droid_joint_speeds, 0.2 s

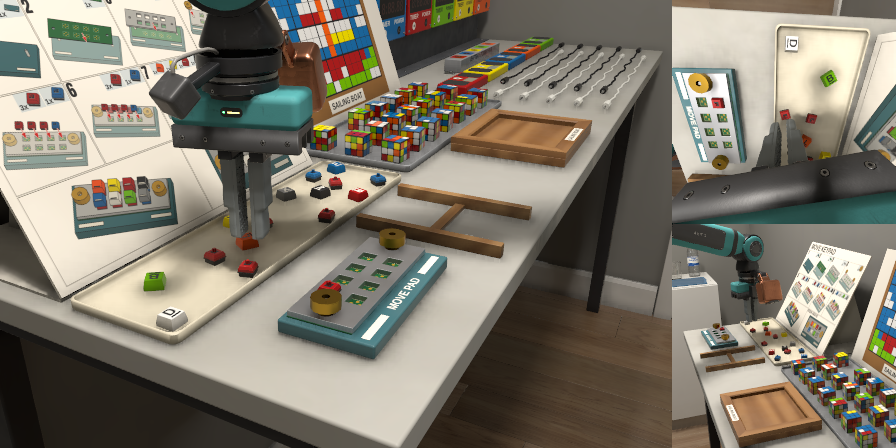R joints -51 13 95 0 72 101, 512 561 55, 0 0 -100, 76 65 0, 9. Camera 20 819 293, 74 -54 -40, -59 -81 -1

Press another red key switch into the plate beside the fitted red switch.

[0.00, 0.00, 0.00, 0.00, 0.00, 0.00, 0.91]
